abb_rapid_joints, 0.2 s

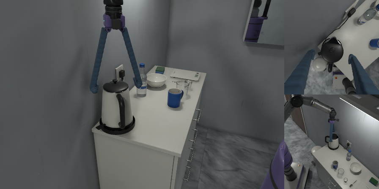R joints 67 40 88 0 52 -152, 327 -709 224, 0 0 -100, -100 9 0, 175. Torso joints 255. Camera 559 97 630, -36 -81 -47, -92 40 2
MoveAbsJ [67.3,39.8,87.9,0.2,52.0,-152.0], vmax, fine, tool0;
g_MoveTo 174.6;
Set_torso [255.4];

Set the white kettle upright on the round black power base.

MoveAbsJ [67.3,36.9,86.0,0.2,57.4,-152.0], vmax, fine, tool0;
